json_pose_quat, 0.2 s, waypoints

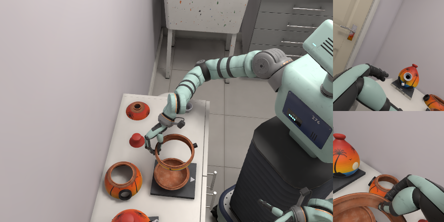R 540 -247 126, 19 50 -85, 94 -35 0, 0, tips 15 32 105, 15 45 104, 3 42 101. L 375 132 147, 50 -83 -26, -87 -48 -11, 81, tips 13 10 103, 18 -89 104, 3 -89 105. Base. Camera 827 334 1188, -31 -54 -78, -87 50 0
{"right": {"position": [0.540, -0.247, 0.126], "rotation": [0.157, -0.788, -0.550, -0.229], "gripper": 0.000, "thumb": [0.015, 0.032, 0.105], "index": [0.015, 0.045, 0.104], "middle": [0.003, 0.042, 0.101]}, "left": {"position": [0.375, 0.132, 0.147], "rotation": [0.268, 0.666, -0.431, 0.546], "gripper": 0.081, "thumb": [0.013, 0.010, 0.103], "index": [0.018, -0.089, 0.104], "middle": [0.003, -0.089, 0.105]}, "base": [0.000, 0.000, 0.000]}

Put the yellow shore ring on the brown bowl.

{"right": {"position": [0.544, -0.245, 0.124], "rotation": [0.140, -0.830, -0.482, -0.244], "thumb": [0.018, 0.064, 0.089], "index": [0.018, 0.026, 0.093], "middle": [0.005, 0.027, 0.089]}, "left": {"rotation": [0.269, 0.666, -0.431, 0.546]}}
